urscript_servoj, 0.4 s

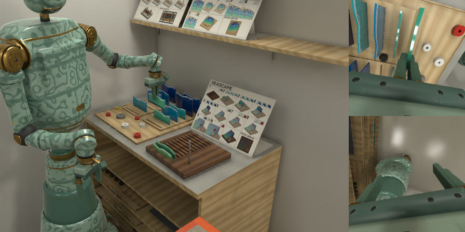R joints -1 -1 1 104 44 -128 44, 333 -241 922, 0 0 -100, 0 -100 0, 110. L joints -8 53 7 113 99 -125 28, 311 448 1052, 0 0 -100, -51 -86 0, 5. Torso joints 530. Base. Camera 1010 -1096 1707, -32 85 -41, 93 36 1
servoj([-0.0146, -0.0235, 0.0171, 1.8178, 0.7729, -2.2325, 0.7738]) # right
rq_move(0) # right
servoj([-0.1352, 0.9260, 0.1292, 1.9698, 1.7218, -2.1866, 0.4838]) # left
rq_move(242) # left
set_torso([0.530])
set_base([0.000, 0.000, 0.0000])

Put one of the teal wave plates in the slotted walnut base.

servoj([-0.0149, -0.0214, 0.0163, 1.8146, 0.7725, -2.2270, 0.7721]) # right
servoj([0.2183, 0.8022, -0.2530, 1.9169, 1.6881, -2.2820, 0.7249]) # left
rq_move(255) # left
set_torso([0.531])
set_base([0.000, 0.000, -0.0001])
